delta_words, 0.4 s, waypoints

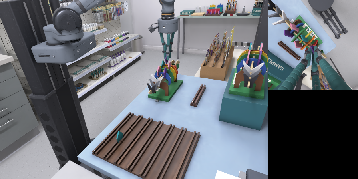R 149 364 972, -1 100 1, -86 -1 51, 11. Base. Camera 1342, -5 49 87, 100 9 0

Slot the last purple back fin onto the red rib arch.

R right 1 down 12 tipaway 0 close 11 B500500500
